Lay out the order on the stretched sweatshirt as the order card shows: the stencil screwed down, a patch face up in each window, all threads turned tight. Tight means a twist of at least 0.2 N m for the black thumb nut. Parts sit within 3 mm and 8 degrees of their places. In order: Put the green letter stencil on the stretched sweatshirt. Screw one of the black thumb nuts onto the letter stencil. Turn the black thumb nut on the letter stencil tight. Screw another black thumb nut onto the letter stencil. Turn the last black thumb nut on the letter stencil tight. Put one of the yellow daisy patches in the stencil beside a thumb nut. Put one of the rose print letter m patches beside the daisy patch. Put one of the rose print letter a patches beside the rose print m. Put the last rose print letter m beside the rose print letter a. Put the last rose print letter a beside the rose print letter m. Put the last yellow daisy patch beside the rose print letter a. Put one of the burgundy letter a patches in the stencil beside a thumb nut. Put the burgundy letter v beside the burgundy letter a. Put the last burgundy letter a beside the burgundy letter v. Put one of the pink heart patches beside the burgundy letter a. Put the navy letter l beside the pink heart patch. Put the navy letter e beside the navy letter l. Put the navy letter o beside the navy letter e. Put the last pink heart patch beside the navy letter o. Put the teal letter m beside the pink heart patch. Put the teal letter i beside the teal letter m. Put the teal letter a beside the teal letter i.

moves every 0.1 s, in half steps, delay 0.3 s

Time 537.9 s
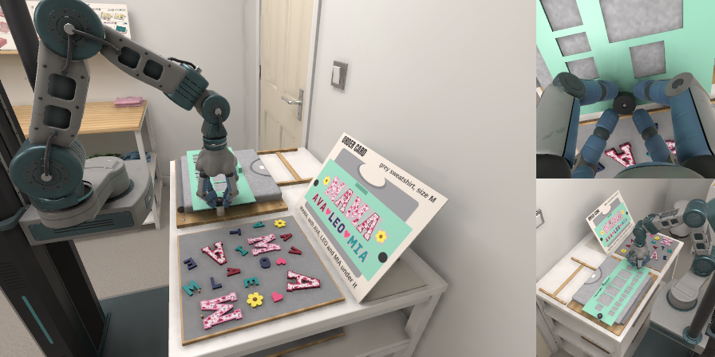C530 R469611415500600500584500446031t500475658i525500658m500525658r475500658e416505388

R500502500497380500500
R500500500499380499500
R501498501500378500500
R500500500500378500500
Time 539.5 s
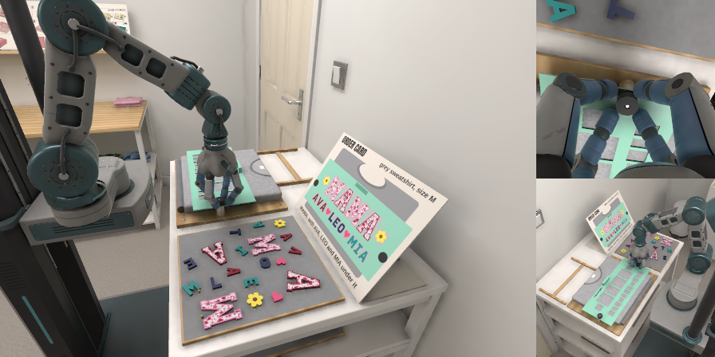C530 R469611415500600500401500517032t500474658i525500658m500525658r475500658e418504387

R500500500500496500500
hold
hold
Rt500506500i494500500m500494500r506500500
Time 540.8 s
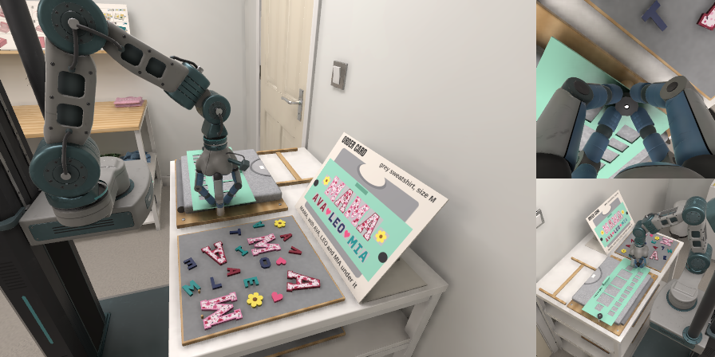C530 R469611415500600500401500489021t500482658i520500658m500522658r480500658e418503387

R500498500500620500500m500481491e496506501
R500498503500620500500
R500498503500622500500
R501498501500620500500
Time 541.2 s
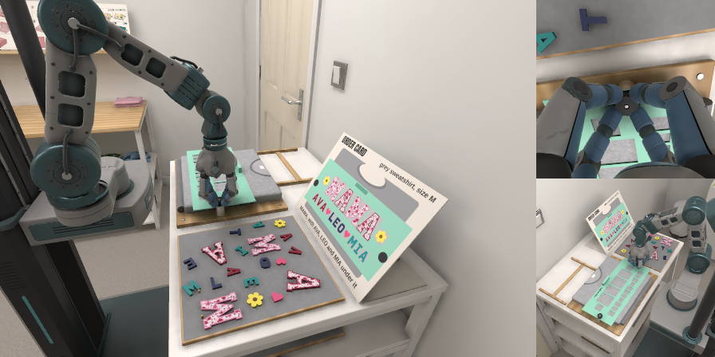C530 R469611415500600500426500567019t500482657i520500657m500521658r481500657e418503387

R501498501501620499500
R503498503501622499500
R503498503500622500500e496506501
R503498503500620500500
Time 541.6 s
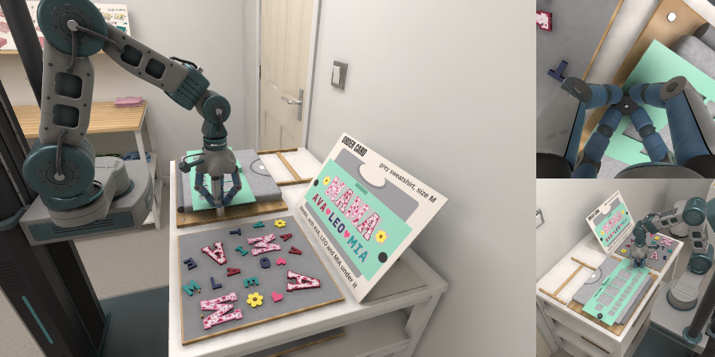C530 R469611415500600500505500600019t500482657i520500657m500520658r481500657e417504387

R504498502500620500500
R504498502500620500500
R504498502500622500500
R504498502501622499500e493506501
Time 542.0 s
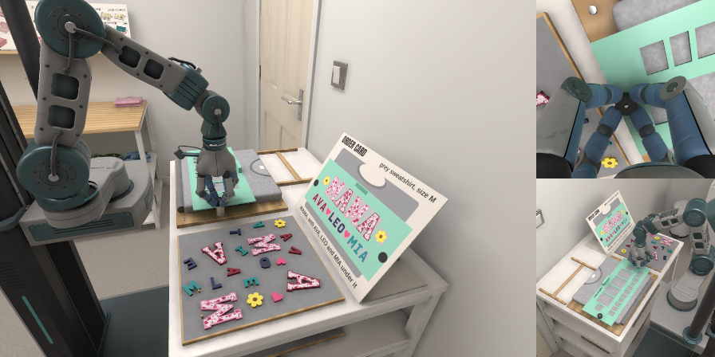C530 R468611415500600500574500568019t500482657i519500657m500520658r481500657e416505387

R506498500501622499500
R504498499500622500500
R506498500500622500500
R504498499500622500500
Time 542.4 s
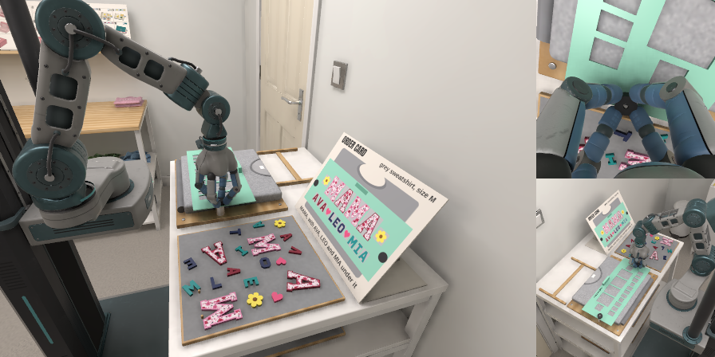C530 R468611415500600500597500475019t500482657i519500657m500520658r481500658e416505388

R504498499501620499500e493508501
R504498499500620500500
R503498497499622499500
R503498497500622500500
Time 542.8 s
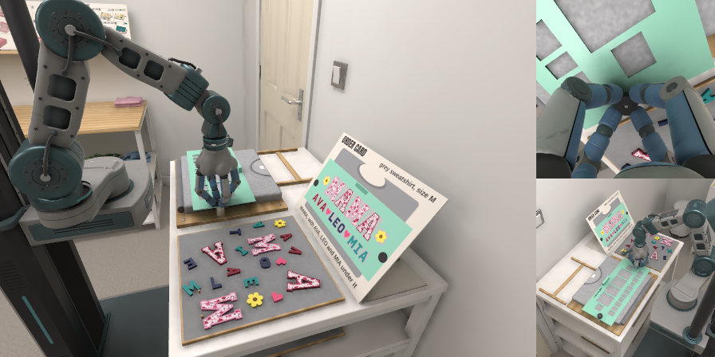C530 R468611415500600500552500414020t500482657i519500657m500520658r481500658e416506388

R501498499501622499500
R501498499500614500500e491506502
R496500501500572500500i488501494m500479489r521501490
R493502507500528500500i494501497m499479489r525501489
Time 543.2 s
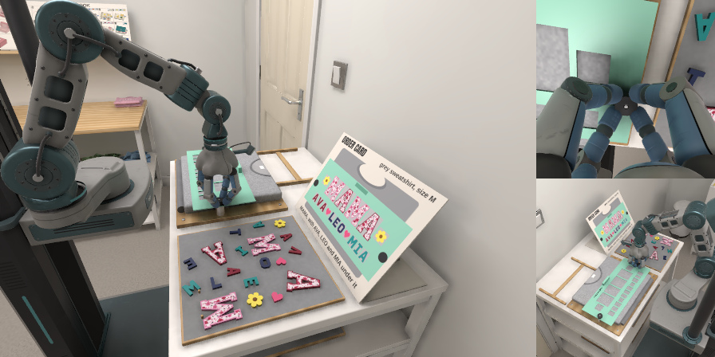C530 R469611415500600500456500410021t500482657i518500657m500522659r479500658e415507388

Rt500510495i491501496m499481490r523501489
R496500504i490501495m499481490r522501489
Ri490501495m498481490r523501489
Rt500505498i495501498m499490495r512501495
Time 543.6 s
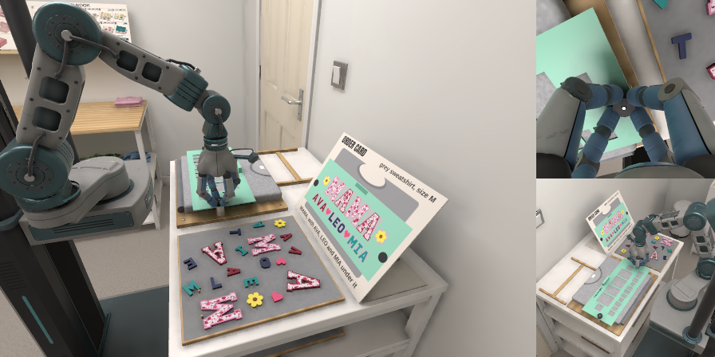C530 R470611414500600500422500437019t500483657i515500656m500521658r477500659e414508389

Rt500501500i499500500m500501500r499500500
R496500504500492500500t500498500i502500500m500502500r498500500
R496502504500482500500t500496500i504500500m500504500r496500500
R497502503499454501500t500494499i506500499m500505499r495500499
R499500501499416501500t500494500i507500500m500503499r498500499
R500500500500390500500i506500500m500501499r500500499
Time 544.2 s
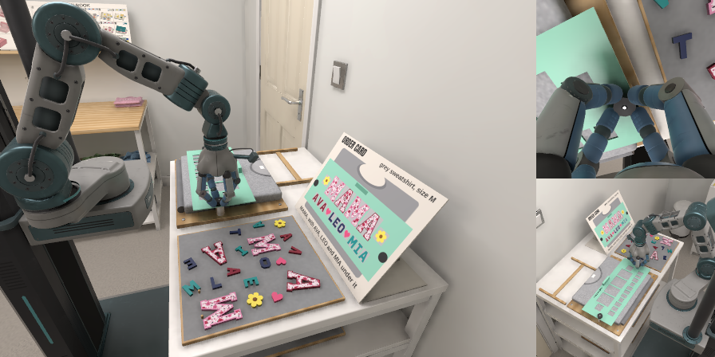C530 R469611415501600500422500437022t500482658i517500657m500523659r476500659e414508389

R500500500501380501500t500499500i503500501r502500499
R500500500500380500500m500499500e501500499
R500500500500380500500
R497500500500380500500r501500500
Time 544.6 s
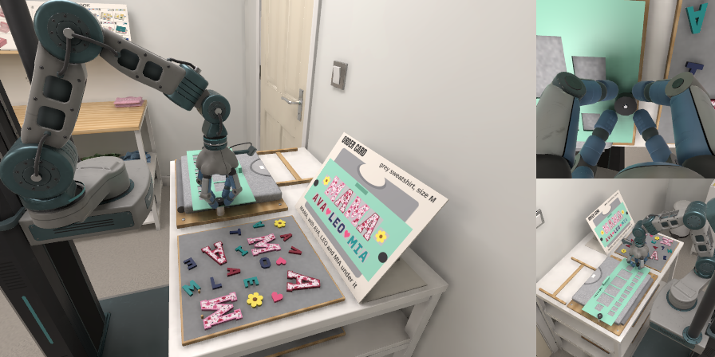C530 R469611415500600500457500410033t500475657i524500656m500527658r472500658e414507388

R500500500500378500500
R503500500500378500500
R500500500500380500500
R500500500500380500500e500500500
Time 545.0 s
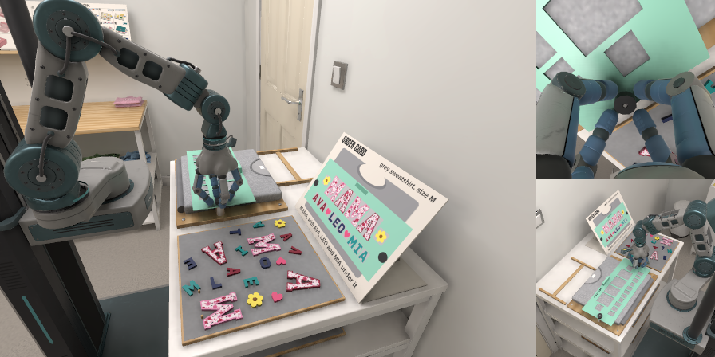C530 R469611415500600500542500409032t500475657i526500657m500526658r474500658e415506388

R500500500500380500500
R499500499499380499500
R500500500499380499500
R501500501499380501500
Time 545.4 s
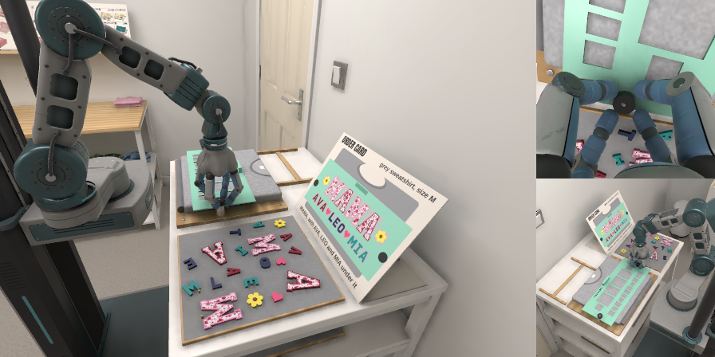C530 R469611415500600501599500487032t500475657i526500657m500526658r474500658e416505388

R500500500499380501500
R500500500500380500500
R500500500500380500500e497502500
R499500501499378499500
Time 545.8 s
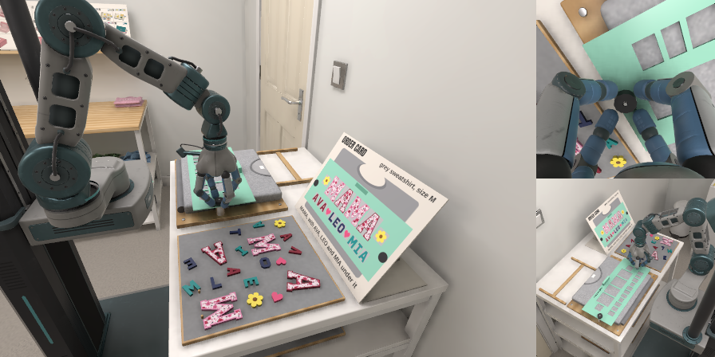C530 R469611415500600500580499560032t500475657i526500657m500526658r474500658e417504387

R500500500499378499500
R503500500500380500500
R500500500500380500500
R499500501500380500500
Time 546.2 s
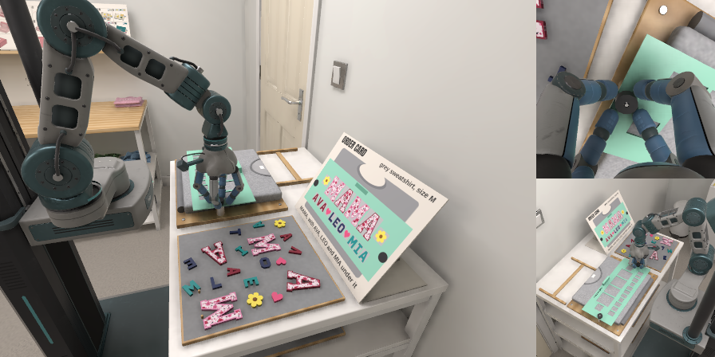C530 R469611415500600500494500600032t500475657i526500657m500526658r474500658e417504387

R499500501500380500500
R500500500500380500500
R500500500500380500500
R500500500499406499500
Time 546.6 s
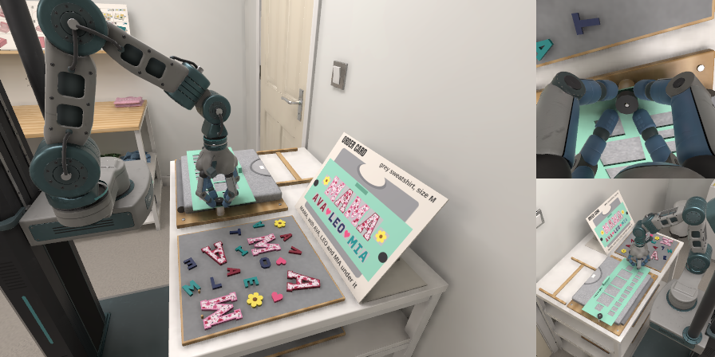C530 R469611415500600500419500558032t500475657i526500657m500526658r474500658e418504387

R500500500499452499500
hold
hold
hold
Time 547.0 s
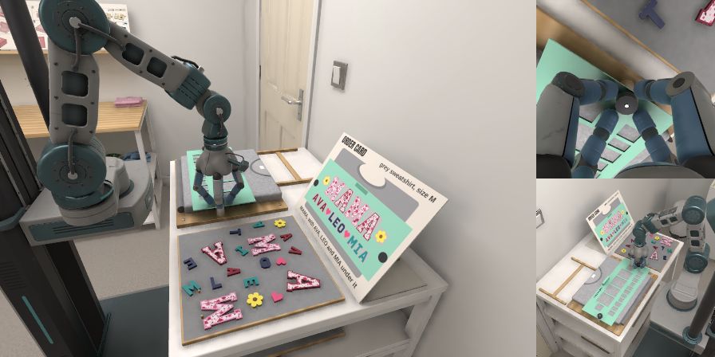C530 R469611415500600500401500487032t500475657i526500657m500526658r474500658e418503387

Rt500504500i496500500m500494500r505500500
hold
R500500500500502500500t500504501i495500501m500494500r505500500
R500500500500504500500t500504500i495500500m500499499r506500500
